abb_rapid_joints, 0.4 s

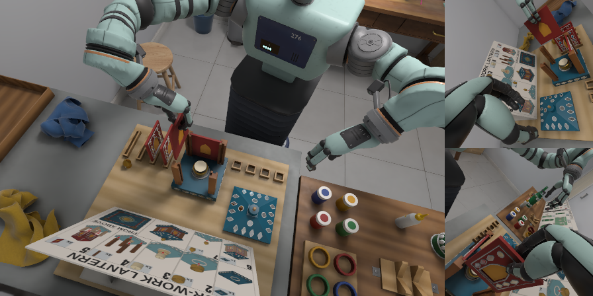R joints 100 48 -58 67 158 -107 -25, 556 -85 1080, -1 3 -100, -26 97 3, 3, tips 12 31 105, 18 47 106, 3 47 105. L joints 76 83 -32 113 127 -92 40, 484 234 1104, 0 0 -100, -77 64 0, 39, tips 12 -14 105, 18 -65 106, 3 -65 106. Torso joints 195. Base. Camera 807 140 1543, -46 -20 -87, -50 86 7
T_ROB_R: MoveAbsJ [99.6,47.6,-58.4,66.9,158.3,-106.7,-24.6], vmax, fine, tool0;
T_ROB_R: g_MoveTo 2.9;
T_ROB_R: Set_thumb [12.1,31.1,104.8];
T_ROB_R: Set_index [17.7,46.6,105.7];
T_ROB_R: Set_middle [3.3,46.6,105.3];
T_ROB_L: MoveAbsJ [76.4,83.4,-32.3,113.1,126.8,-92.0,39.9], vmax, fine, tool0;
T_ROB_L: g_MoveTo 38.8;
T_ROB_L: Set_thumb [12.1,-13.5,104.6];
T_ROB_L: Set_index [17.8,-64.7,106.0];
T_ROB_L: Set_middle [3.1,-65.1,105.5];
Set_torso [195.0];
Set_base [0.0,0.0,0.0];

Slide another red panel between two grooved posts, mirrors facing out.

T_ROB_R: MoveAbsJ [98.5,47.5,-56.9,67.9,157.0,-106.7,-25.1], vmax, fine, tool0;
T_ROB_R: g_MoveTo 0.0;
T_ROB_R: Set_thumb [11.9,35.3,103.7];
T_ROB_R: Set_index [17.3,43.8,105.5];
T_ROB_R: Set_middle [3.9,45.6,104.8];
T_ROB_L: g_MoveTo 39.0;
T_ROB_L: Set_thumb [12.2,-13.3,104.6];
Set_base [0.0,0.1,0.0];
